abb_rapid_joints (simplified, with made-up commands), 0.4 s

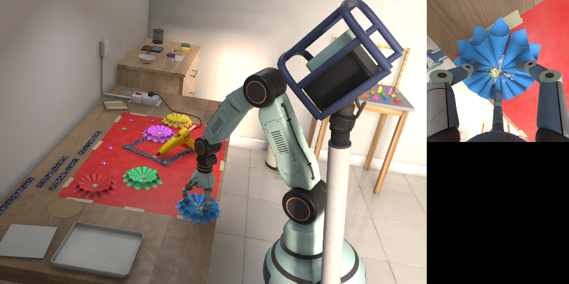R joints 31 17 126 12 28 16, 305 -202 782, 0 -1 -100, 53 -84 1, 73, tips 0 -46 146, 38 22 147, -38 22 146. Torso joints 158. Base. Camera 222 1124 1722, 4 -89 -45, -99 -11 13
MoveAbsJ [31.3,17.0,125.5,12.0,27.9,16.3], v10, fine, tool0;
g_MoveTo 73.3;
Set_thumb [0.0,-45.8,146.1];
Set_index [38.4,21.9,146.6];
Set_middle [-37.9,22.1,146.2];
Set_torso [157.7];
Set_base [0.0,0.0,0.0];

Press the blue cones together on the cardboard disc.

MoveAbsJ [31.3,17.2,125.5,12.1,27.9,16.1], v10, fine, tool0;
g_MoveTo 79.0;
Set_thumb [0.0,-46.4,147.1];
Set_index [40.3,23.8,146.6];
Set_middle [-41.9,24.1,147.1];
Set_base [0.0,-0.1,0.0];
